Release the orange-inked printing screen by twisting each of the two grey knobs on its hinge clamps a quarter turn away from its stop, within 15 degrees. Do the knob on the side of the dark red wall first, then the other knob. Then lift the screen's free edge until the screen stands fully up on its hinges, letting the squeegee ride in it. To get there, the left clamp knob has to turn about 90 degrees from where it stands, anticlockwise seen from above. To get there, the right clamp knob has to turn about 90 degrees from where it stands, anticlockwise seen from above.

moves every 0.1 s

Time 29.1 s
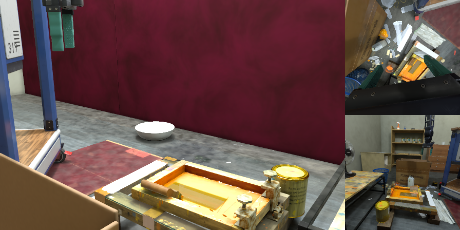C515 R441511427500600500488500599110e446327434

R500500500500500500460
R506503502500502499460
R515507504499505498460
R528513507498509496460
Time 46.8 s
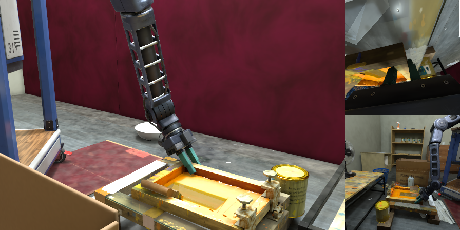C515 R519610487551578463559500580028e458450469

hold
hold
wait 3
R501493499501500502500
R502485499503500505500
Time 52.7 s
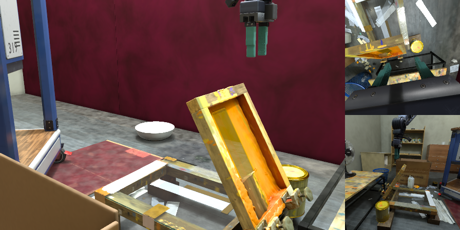C515 R554518460504600497559500580064e458381430

hold
hold
hold
hold
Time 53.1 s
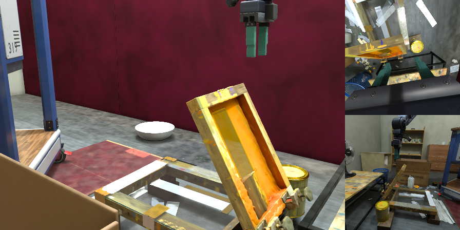C515 R554518460503600497559500580064e458382430

hold
hold
hold
hold
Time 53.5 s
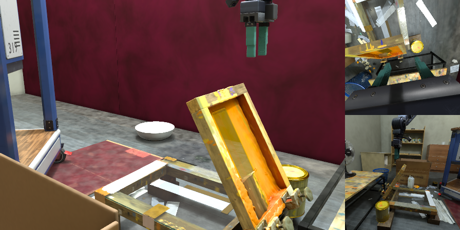C515 R554518460503600497559500580064e458382430

done
